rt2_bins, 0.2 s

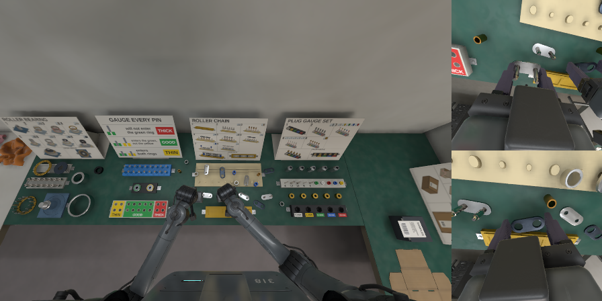R 283 -1 42, -1 1 -100, 26 -96 -1, 72. L 270 160 100, 0 0 -100, 1 -100 0, 50. Base. Head 0 69. Camera 216 0 950, 36 0 -93, 0 -100 0

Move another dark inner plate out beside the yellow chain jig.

0 128 128 123 128 128 128 81 128 128 128 128 128 128 141 128 128 128 128 128
